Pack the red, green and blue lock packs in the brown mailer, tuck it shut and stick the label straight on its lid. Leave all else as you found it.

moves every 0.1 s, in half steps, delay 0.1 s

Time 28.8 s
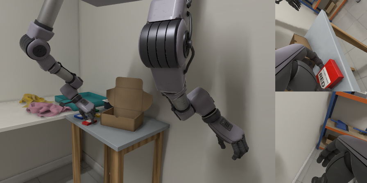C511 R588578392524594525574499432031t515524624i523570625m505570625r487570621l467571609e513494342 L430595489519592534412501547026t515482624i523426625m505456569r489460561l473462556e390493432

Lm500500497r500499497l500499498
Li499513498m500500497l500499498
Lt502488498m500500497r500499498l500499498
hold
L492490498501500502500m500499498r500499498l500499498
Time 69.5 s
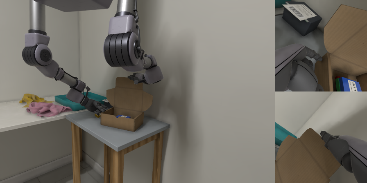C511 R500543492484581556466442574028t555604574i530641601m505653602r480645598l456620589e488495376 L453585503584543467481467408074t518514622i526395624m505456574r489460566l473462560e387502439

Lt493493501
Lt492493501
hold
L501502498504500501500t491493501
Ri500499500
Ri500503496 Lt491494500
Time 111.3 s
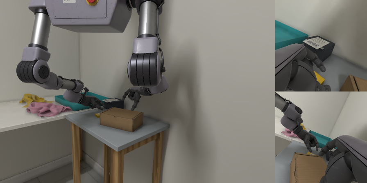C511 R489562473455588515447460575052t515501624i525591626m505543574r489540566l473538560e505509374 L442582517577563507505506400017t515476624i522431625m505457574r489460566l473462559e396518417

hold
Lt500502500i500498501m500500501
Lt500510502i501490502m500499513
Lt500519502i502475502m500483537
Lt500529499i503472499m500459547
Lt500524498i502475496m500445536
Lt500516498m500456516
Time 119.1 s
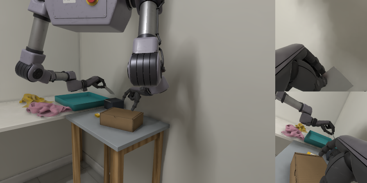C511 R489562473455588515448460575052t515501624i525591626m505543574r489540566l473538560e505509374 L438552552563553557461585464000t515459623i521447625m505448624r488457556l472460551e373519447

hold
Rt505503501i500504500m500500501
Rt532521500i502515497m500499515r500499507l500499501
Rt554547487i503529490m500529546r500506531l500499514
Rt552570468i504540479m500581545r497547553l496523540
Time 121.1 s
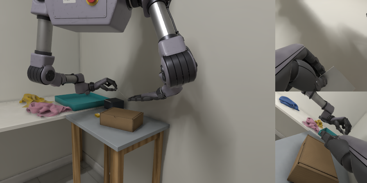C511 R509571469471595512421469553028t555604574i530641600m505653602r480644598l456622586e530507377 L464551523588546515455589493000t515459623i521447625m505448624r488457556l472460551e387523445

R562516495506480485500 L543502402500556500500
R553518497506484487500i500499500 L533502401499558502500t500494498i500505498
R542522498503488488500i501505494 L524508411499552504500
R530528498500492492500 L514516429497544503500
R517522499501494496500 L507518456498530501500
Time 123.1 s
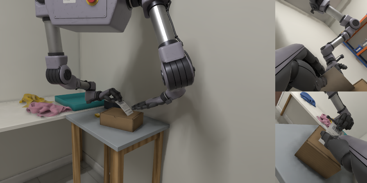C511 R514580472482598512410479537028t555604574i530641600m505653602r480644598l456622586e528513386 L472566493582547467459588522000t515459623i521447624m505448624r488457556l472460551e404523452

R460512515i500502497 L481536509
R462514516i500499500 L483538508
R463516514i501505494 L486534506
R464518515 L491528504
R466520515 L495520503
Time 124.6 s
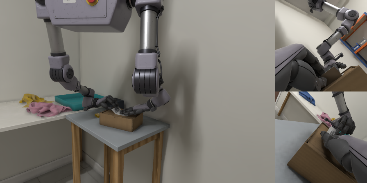C511 R499591479480597513410476537031t555604574i530644597m505655599r480645597l456622586e508519396 L468576494582547467458588522000t515459623i521447624m505447624r488457556l472460551e403522462

R498508499i500497501m500496504 Lt500496499i500503499m500503499
R500512500i500500498m500496505 L502498499502500507500t500498500i500501500m500501500
R501516498i500498500 L505496497504500514500t500501500i500499500m500499500
Ri500499498m500495506r500498502 L507494496509500519500
Ri499496503 L510494495510500524500t500500499i500501500m500501500
R501510498i500498502m500493508r500496504 L510494495511500526500i500501500m500501500
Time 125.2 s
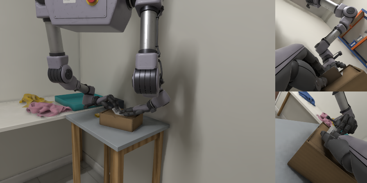C511 R499592479479597514410475537032t555604574i531645592m505657597r480647595l456622586e508519397 L469575494576557469449582526000t515459623i521446625m505446625r488457556l472460551e404523454

Ri500499503m500492509 L510494495512500524500t500503501i500499500m500499500
L507494496508500521500t500508501i501494499m500494499
Ri500498504 L507496496506500516500t500514501i501489499m500488499r500502505l500501504
Rm500491510r500497505 L503498497504500509500t500516502i501490500m500490500r500501505l501503505
Ri500497504r500496505 Lt500516502m500494501r500500506l501502506
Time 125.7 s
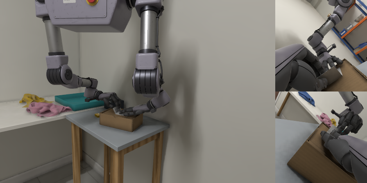C511 R499592479478597514410475537032t555604574i531645593m505657598r480646595l456622586e509520397 L470575494565572474435569532007t515463622i522441624m505441624r488458556l472460552e408523446

Rm500491510r501496506 Lt500513502i500498501m500499501r500501506l500501504
Ri499497505m500490511r501495506 Lt501509502l500500503
Ri499497505 Ll500500502
Ri500497504m500490511r501494506 L498502501t500505501r500500502
R501512496495502490500m500489512r501494506 L491504502t500504501r500500501l500500501
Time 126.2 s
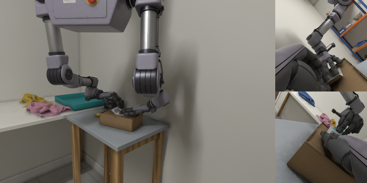C511 R499592479478596515410474536032t555604574i531645595m505656599r480646597l456622586e509519397 L470574494563573475434568532026t515475624i522435625m505435625r489460565l473462558e409523446

Rr501495505 L484502506
Ri499496505m500488513 L474500509t500504501
R503512497i499495505m500487513 L463498514497500497500
Rm500486514 L458498517494500492500t499504500
R504506495i499495506m500486515 L458502517491498489500
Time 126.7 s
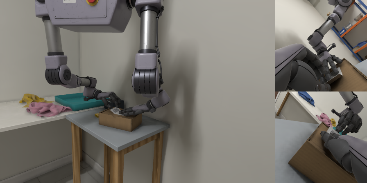C511 R498592479479597515411475537032t555604574i531645595m505656599r480646596l456622586e508520397 L467574495565572474435570531024t516474625i522435625m505435625r489460566l473462559e405523448

R504504495i499495506m500486515r501495506 L460506515489498486500t499503500
R504506495i499495506m500486514 L472510511492500491500
L484512506497500497500
hold
L496506499t499509501
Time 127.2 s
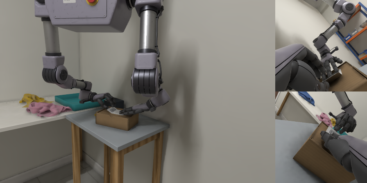C511 R498591479479597515410475537029t555604574i530643598m505654602r480643599l456622586e508519396 L460575498571564470441577525019t515469624i522435625m505435625r489460566l473462559e398523454

hold
Ri499497503m500487512r500497502 Lt499511502
Lt499512502
Rr500498501 L499498498t499513502
Rr500497502 L496492499t499514502
Ri500497503r500497503 L486490504t499513502
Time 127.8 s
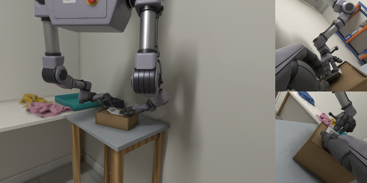C511 R498591479479597515410475537029t555604574i530642598m505653602r480643599l456622586e508519396 L460575498570564470441577525019t515469623i522435625m505435625r489460566l473462559e398523454

L474492511500498500500t499511502
L466500515
Ri500498502 L467506513t499506501
L478512510t499505501
L491516504t499505501
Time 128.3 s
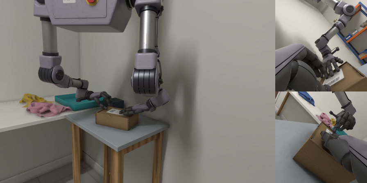C511 R498591479479597515410475537029t555604574i530642598m505653602r480643599l456622586e508519396 L454574500571564471441576525025t515475625i522435625m505435625r489460566l473462559e393523455

L498514499
Ri500498503r500498503
hold
Ri500498502 Lt498513501
R504510495r500500501 Lt498514501
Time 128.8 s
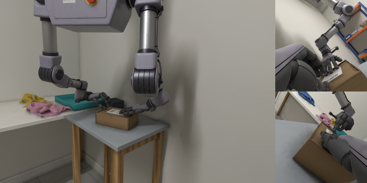C511 R498591479479597515410475537029t555604574i530643598m505653602r480643599l456622586e508519396 L453575501570565471440576525018t516468624i522435625m505435625r489460566l473462559e393523457

R496510499 Lt498515502
R484510504r500501500
R472510511r500497504 Lt497515502
R463510514494498492500r500500499 Lt497516502
R460510515
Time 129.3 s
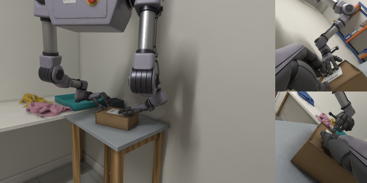C511 R495591481479597515411475537028t555604574i530642598m505652603r480643600l456622586e504520398 L453575501570565471440576525019t516469624i522435625m505435625r489460566l473462559e392523457

R460510515m500489511r500501498 Lt497517502
R460510515
R460510515r500501499 Lt497518502
R467508513m500489511 Lt497519502
R474508509
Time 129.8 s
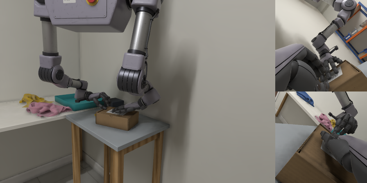C511 R485591486478597514410475536028t555604574i530642598m505653603r480644598l456622586e493520403 L453575501570565470440576525019t516469624i522435625m505435625r489460566l473462559e392523457

R499510498m500490510 Lt497520502
R522510488i500501500
R542510479m500490510 Lt496521502
R555508474m500490510
R560508472i499497503m500489511 Lt496522502
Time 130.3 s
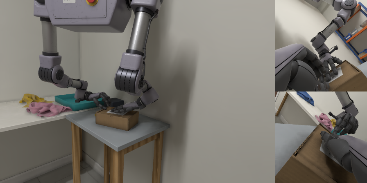C511 R487591485479597514410476536030t555604574i530644597m505654601r480645597l456622586e496520402 L453575501570565470440576525020t515470624i522435625m505435625r489460566l473462559e393523457

R562508472i499496504
R560508472i499497503 Lt496522502
R560508472i500500499m500490510 Lt496523502
R553508476i499500500
R543508481m500489510
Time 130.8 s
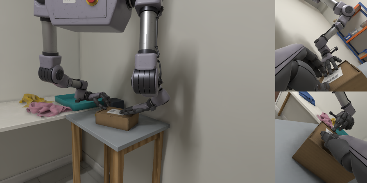C511 R500591479480597513410476536030t555604574i530643597m505654601r480645597l456622586e509520397 L453575501570564470441576525020t515470624i522435625m505435625r489460566l473462559e393523457

R524508488 Lt496523502
Rm500488511 Lt496524502
Rm500488512
Lt496525501
R506506493m500487512 L501508498
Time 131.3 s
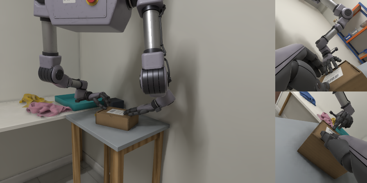C511 R505591478480597513410476536030t555604574i530644596m505654600r480645597l456622586e515519395 L453575501570564470441576525020t515470625i522435625m505435625r489460566l473462559e393523457

R506496493m500487513r500499501 L501500498t496526500
R507484492i500498502 L499486496t496528500i500498500m500497500
R508464481i500499500m500487513 L486468490500498500500t496531499i501494500m500494500
R508448467i500500499m500490509 L470452481t497524499i500497500m500497500
R508434450i500501499m500501499r500501500 L458440471t499516498i500495500m500495500
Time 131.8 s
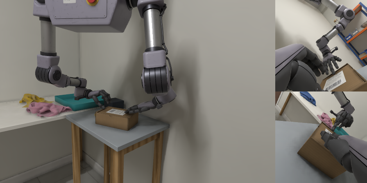C511 R507585475482597513410478537023t555604574i530642598m505642613r480644598l456622586e516518392 L452570500570565471440576524047t512493625i522432625m505431625r489460566l473462559e391523454

R508428444m500508493 L453432468t502508498i501487500m500487500
R511424441m500510491 L450428465t503496500i502484500m500484500
R510430443m500509491r500500499 L452434465t503490501i501488500m500488500
R508440450r500501498 L458442471t502492501i501492500m500492500
R505452460r500501499 L467454478t501500500i501492500m500492500
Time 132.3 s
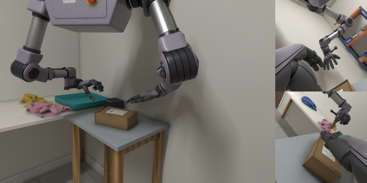C511 R509565459483598512409479537029t555604574i530643597m505653603r480645597l456622586e533501370 L438551490570565471440576524065t514495624i524415625m505415625r489460566l473462559e368517440

R502474480r500500501 L481476488t501507500i501490500m500490500
R502492492 L495492496t500510500i501489500m500489500
Lt500511500i501490500m500489500
R500500500 Lt500511499i501492500m500489500
Li501494500m500491500
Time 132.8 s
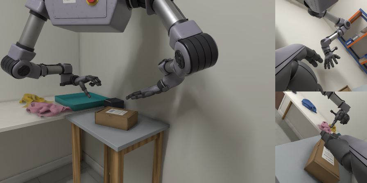C511 R510562456482598512409479537029t555604574i530643597m505653602r480645598l456622586e539496367 L436548489571564471440576524095t515509624i525399625m505399625r489460566l473462559e363515439

Li500495499
hold
hold
hold
hold
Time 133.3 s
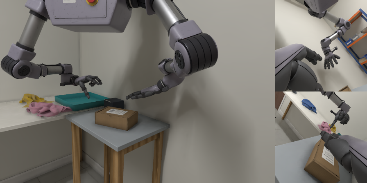C511 R509562456482598512409479537029t555604574i530643597m505653602r480645598l456622586e539496367 L436548489571564471440577524096t515512623i526394624m505394625r489460566l473462559e363515439

hold
hold
hold
hold
hold
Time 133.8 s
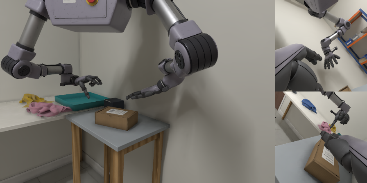C511 R509562456482598512409479537029t555604574i530643597m505653602r480645598l456622586e539496367 L436548489571564471440577524096t515512623i526394624m505394625r489460566l473462559e363515439

done
